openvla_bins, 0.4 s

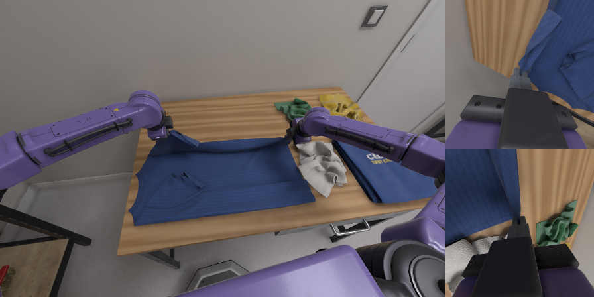R 291 -49 789, -7 18 98, -14 -98 17, 4. L -212 -60 660, -7 18 98, 14 98 -17, 3. Base. Head -14 52. Camera 1487, 0 -62 -79

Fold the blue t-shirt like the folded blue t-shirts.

130 141 122 146 128 131 3 132 166 119 145 127 130 0 128 128 128 128 128
